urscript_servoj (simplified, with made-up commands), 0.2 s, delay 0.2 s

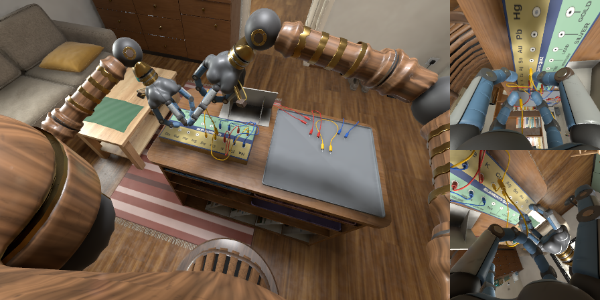R joints 15 88 -82 105 91 -63 -1, 572 252 286, -1 57 -82, 0 82 57, 0, tips 0 -7 166, 128 0 171, 0 8 164, -128 0 171. L joints 81 61 -76 116 92 -98 -100, 552 348 162, 2 -48 -88, 70 63 -33, 50, tips 0 35 179, 35 0 179, 0 -35 179, -34 0 179. Torso joints 294. Base. Camera 103 26 726, 53 17 -83, 31 -95 0
right: servoj([0.2693, 1.5286, -1.4279, 1.8291, 1.5811, -1.1082, -0.0242])
right: rq_move(255)
right: set_thumb([0.000, -0.007, 0.166])
right: set_index([0.128, 0.000, 0.171])
right: set_middle([0.000, 0.008, 0.164])
right: set_ring([-0.128, 0.000, 0.171])
left: servoj([1.4053, 1.0611, -1.3330, 2.0316, 1.6118, -1.7079, -1.7481])
left: rq_move(189)
left: set_thumb([0.000, 0.035, 0.179])
left: set_index([0.035, 0.000, 0.179])
left: set_middle([0.000, -0.035, 0.179])
left: set_ring([-0.034, 0.000, 0.179])
set_torso([0.294])
set_base([0.000, 0.000, 0.0000])

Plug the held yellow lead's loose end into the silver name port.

right: servoj([0.1374, 1.5552, -1.4255, 1.7058, 1.5761, -1.1040, -0.0132])
right: set_thumb([0.000, -0.001, 0.161])
right: set_index([0.125, 0.000, 0.172])
right: set_middle([0.000, 0.003, 0.160])
right: set_ring([-0.124, 0.000, 0.173])
left: servoj([1.4763, 0.9923, -1.2889, 1.9289, 1.7478, -1.7315, -1.8936])
left: set_middle([0.000, -0.034, 0.179])
set_torso([0.288])
set_base([0.000, 0.000, -0.0002])
